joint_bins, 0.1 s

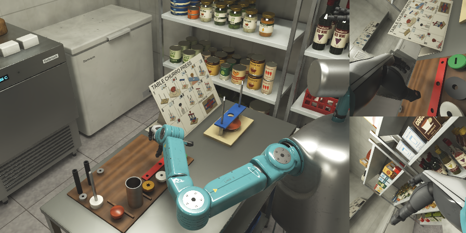R joints 93 42 -7 126 35 -106 119, 499 -316 547, 86 50 3, 50 -86 -2, 96, tips 15 -12 123, 21 106 124, 4 106 125. L joints 125 103 -106 120 65 -50 14, 485 493 136, 26 19 -95, -96 13 -24, 68, tips 15 -5 124, 24 -88 125, 7 -88 125. Torso joints 210. Base. Camera -437 817 991, 74 -33 -59, -41 -91 0

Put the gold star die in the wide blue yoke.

128 128 128 128 128 128 128 255 128 128 128 128 128 128 128 128 128 124 136 132 125 139 123 107 179 128 128 128 128 128 128 128 128 128 128 128 128 128
